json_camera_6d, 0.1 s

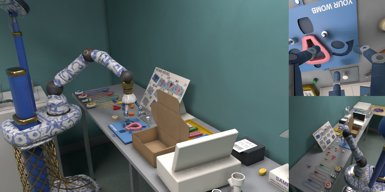R -86 122 1738, 7 94 34, 25 -35 90, 86, tips 0 -51 146, 44 26 147, -44 26 146. Base. Camera 1657, -5 -94 -34
{"arm": {"position": [-0.086, 0.122, 1.738], "rotation": [-0.965, -0.028, 0.261, 0.254, -0.348, 0.903], "gripper": 0.086, "thumb": [0.000, -0.051, 0.146], "index": [0.044, 0.026, 0.147], "middle": [-0.044, 0.026, 0.146]}, "base": [0.000, 0.000, 0.000]}

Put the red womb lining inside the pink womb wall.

{"arm": {"position": [-0.107, 0.106, 1.787], "rotation": [-0.875, -0.120, 0.468, 0.480, -0.323, 0.815], "gripper": 0.086, "thumb": [0.000, -0.051, 0.146], "index": [0.045, 0.026, 0.147], "middle": [-0.044, 0.026, 0.146]}, "base": [0.000, 0.000, 0.000]}
